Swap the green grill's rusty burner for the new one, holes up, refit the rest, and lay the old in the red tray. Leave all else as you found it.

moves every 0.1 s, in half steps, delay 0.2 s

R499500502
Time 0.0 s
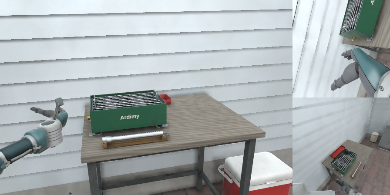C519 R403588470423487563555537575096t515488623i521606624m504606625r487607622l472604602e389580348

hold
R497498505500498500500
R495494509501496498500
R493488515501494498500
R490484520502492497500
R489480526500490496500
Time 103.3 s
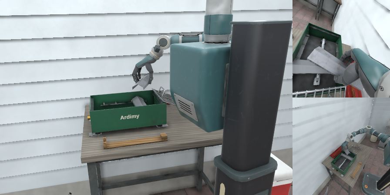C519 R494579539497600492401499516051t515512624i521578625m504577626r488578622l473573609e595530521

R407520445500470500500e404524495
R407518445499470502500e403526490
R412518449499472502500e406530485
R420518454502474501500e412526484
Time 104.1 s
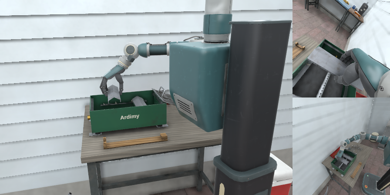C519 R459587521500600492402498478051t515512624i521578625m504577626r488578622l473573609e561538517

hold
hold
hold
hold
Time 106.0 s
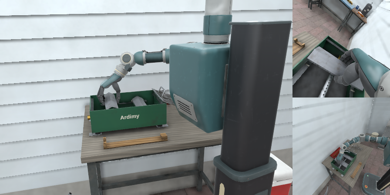C519 R458599520500600494403499477051t515512624i521578625m504577626r488578622l473573609e560545516

R499522497
R499514497
R499510497
hold
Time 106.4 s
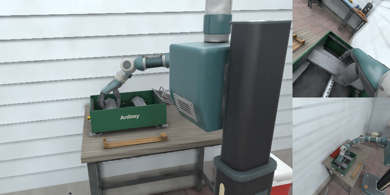C519 R458605520500600494403499477051t515512624i521578625m504577626r488578622l473573609e560547515

hold
Rt500511499i500495499m500496499r500499500
R501500498t500501500i500500501m500500501r500501500
Rt500499500i500501500m500501500l500501500
Rt500499500i500502500m500502500r500502500l500502500
R500500496t500498500i500502500m500502500r500503500l500503500
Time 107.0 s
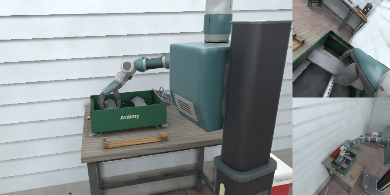C519 R458605520500600494403498477053t515510624i521579626m504578626r488578622l473573609e560548515

Rt500498500i500503500m500503500r500503500l500504500
Rt500496500i500505500m500506500r500506500l500510500
Rt500499500r500505500l500511500
hold
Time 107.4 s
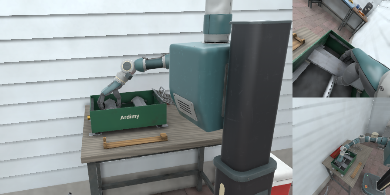C519 R458606519500600494403499477059t515507624i521582625m504582626r488582622l473579609e560548515

hold
R499488497t500499500i500503500m500503500r500503500l500503500
R501476498t500498500i500504500r500504500l500501500
R503458499i500503500r500503500l500501500
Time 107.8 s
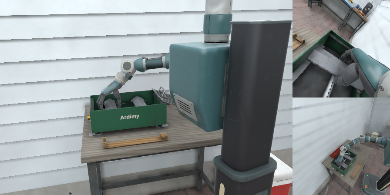C519 R458605519500600494403499477063t515507624i521585625m504586626r488586622l473588609e560547515

R507450500502502501500i500502500m500502500r500502500l500502499
R524444503502506504500t500495500i500505500m500506500r500505500l500506498
R545444507502508508500i500505500e565466521
R572450513503514514500
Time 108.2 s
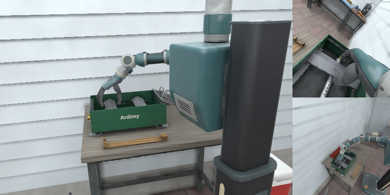C519 R459596520499600495402498478070t515504624i521590625m504590626r488590622l473591608e563542517

R590454518503520518500
R602460520500524519500
R605460520497526520500e637484502
R603462519496530518500e630482490
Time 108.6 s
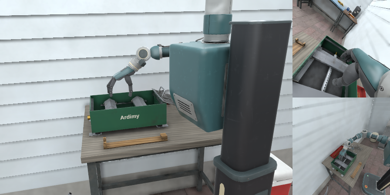C519 R476586524487599498401487491077t515501624i521593625m504593626r487593622l473595607e587537521

R601462519492532516500e629486480
R598464520489534514500e623492472
R593464520486534515500e615494465
R590474518485534512500
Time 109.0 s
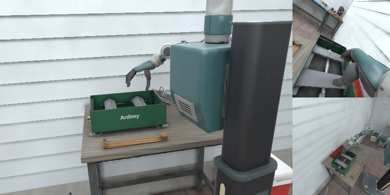C519 R497578528473596498404474514077t515501624i521593625m504593626r487593622l473595607e614533518

R586476517485534512500
R579490516484534511500
R576504514481534507500
R572518513480534506500
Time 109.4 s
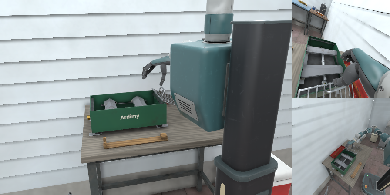C519 R515573532463593495414468539077t515501624i521593625m504593626r488593622l473595607e633534509

R567524513480534506500
R563530513481534505500
R559532510481534505500
R553536509482534503500
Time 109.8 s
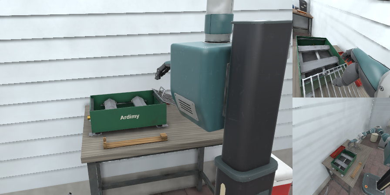C519 R529578535457590492428471563077t515501624i521593625m504593626r488593622l473595607e646537500

R550538507482534503500
R545538507482536503500
R544540505480536502500
R541540506481536500500
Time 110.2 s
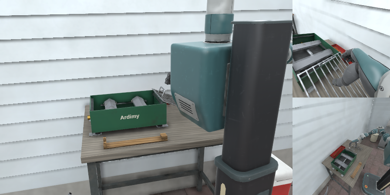C519 R539585537452587491446479582077t515501624i521593625m504593626r488593622l473595607e653540493

R540542508482534498500
R536538506484532500500
R533534504486530501500
R525526501488524500500
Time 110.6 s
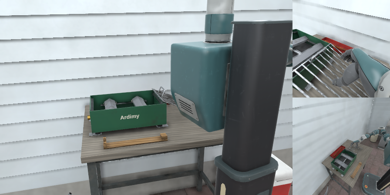C519 R548594539450586492468490594077t515501624i521593625m504593626r488593622l473595607e656542490

R518518502492518498500
R509508501497510498500
hold
hold
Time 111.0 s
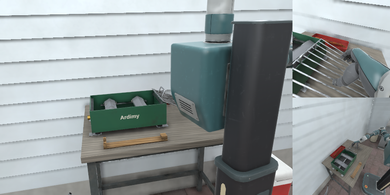C519 R552598540449586493481497598077t515501624i521593625m504593626r488593622l473595607e657543488

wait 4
R498498496
hold
hold
hold
R499508497
R501516498
R501524498e498498503
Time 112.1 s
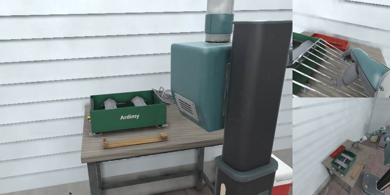C519 R552598540449586493481496598077t515501624i521593625m504593626r488593622l473595607e657543488

R500528500
R500532500501500503500
R499536497
R500530496
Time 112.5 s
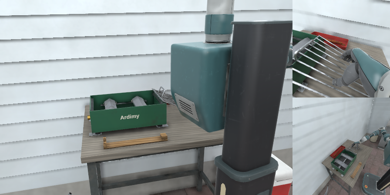C519 R552604540448585493481496598077t515501624i521593625m504593626r488593622l473595607e656544489

R499522497
R499514497
R499510497
hold
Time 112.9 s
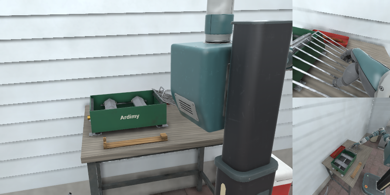C519 R552609540448585493481496598077t515501624i521593625m504592625r488593622l473595607e655545490

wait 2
Rt500503500i500497500m499501500r500497500l500498501
Rt500505500i500495500r500495500l500496502
Rt500505500i500495500m499500500r500495500
Rt500501500i500499500r499500500l500496501
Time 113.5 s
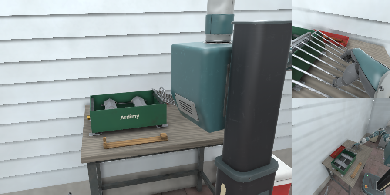C519 R552609540448585494481495598073t515503624i521591625m504591625r488591622l473592608e655545490

Rt501516500i500492501m500496500r500498500l500496501
Rt502531497i500484500m500492499r500496500
Rt503543493i499477499m500489499r501494500
Rm500489499
Rt503542492i499476498m500487499r500493500l500498500
hold
Rl500498500
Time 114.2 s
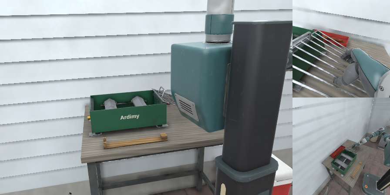C519 R552610541448585494481495598069t515506625i521590625m504590625r487590621l473587609e655546490

hold
R498496496
R498490496
R498482496
R498472496
R499466497
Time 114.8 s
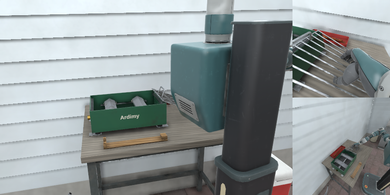C519 R552609540448585493481496598069t515506625i520590625m504590625r487590622l473586609e655545490

R499466497
R498468499
R498472499
Rt502541491r501493500
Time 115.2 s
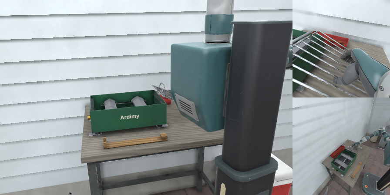C519 R552603540448585493481496598069t515506625i520590625m504590625r487590622l473586609e656544489

hold
R499496497
hold
R498494496
